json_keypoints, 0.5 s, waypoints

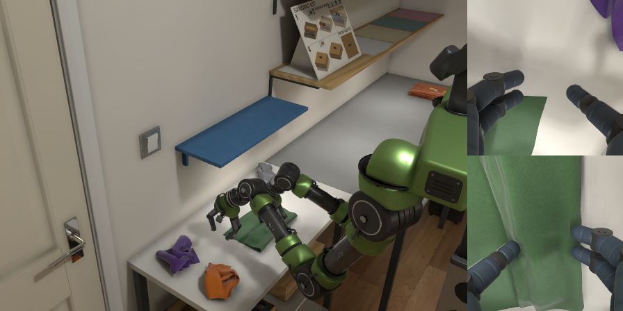R 569 -53 33, -6 0 -100, -100 -4 6, 52, tips 0 -34 145, 12 35 146, -12 35 146. L 655 115 54, 17 5 -98, 95 25 18, 43, tips 0 31 145, 12 -29 146, -12 -30 147. Camera -189 1071 1093, 55 -67 -50, -76 -64 1
{"right": {"points": [576.3, -52.2, 152.5, 605.2, -51.1, 30.7, 533.4, -54.0, 34.8], "thumb": [0.0, -34.4, 144.9], "index": [11.5, 34.8, 146.4], "middle": [-11.5, 34.7, 146.3]}, "left": {"points": [634.7, 109.5, 172.3, 685.2, 123.3, 59.8, 624.9, 107.4, 48.6], "thumb": [0.0, 30.9, 145.5], "index": [11.5, -29.5, 146.4], "middle": [-11.5, -29.8, 146.9]}}

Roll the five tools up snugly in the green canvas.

{"right": {"points": [581.3, -51.1, 146.1, 575.0, -51.2, 23.1, 521.7, -53.3, 38.3], "thumb": [0.0, -27.6, 144.0], "index": [11.5, 29.8, 145.4], "middle": [-11.5, 29.7, 145.3]}, "left": {"points": [634.5, 109.3, 172.7, 685.2, 123.2, 60.2, 624.5, 107.2, 48.9], "thumb": [0.0, 31.2, 145.5], "index": [11.5, -29.8, 146.4], "middle": [-11.5, -30.0, 146.9]}}
